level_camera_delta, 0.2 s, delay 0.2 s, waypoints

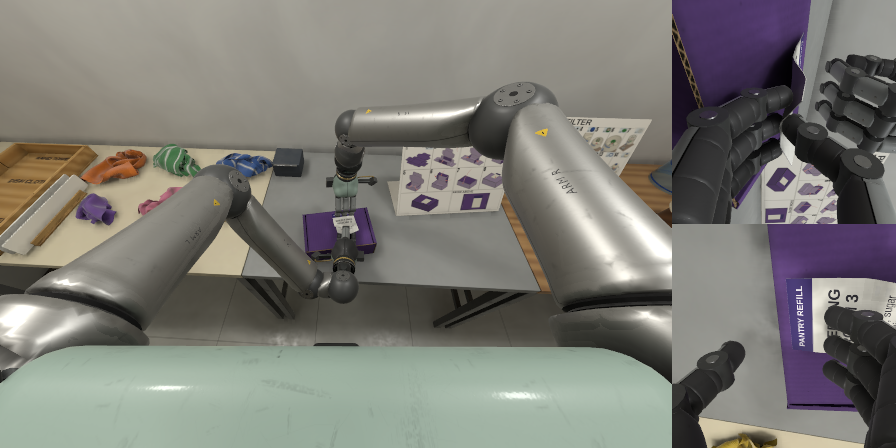R 20 599 490, -6 99 10, 13 11 -99, 59, tips 0 -39 145, 23 37 147, 0 37 147, -23 37 146. L 34 626 383, 8 43 90, -2 -90 43, 0, tips 0 7 145, 23 -3 146, 0 -7 148, -23 -7 146. Base. Head 0 56. Camera 1553, 0 83 56, 100 0 0

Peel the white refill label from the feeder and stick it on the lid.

R500500500500500500499t500499500i500501500m500500501r500500500 L501500493500500500500t500498500i500501500m500506498r500500500 B500499500
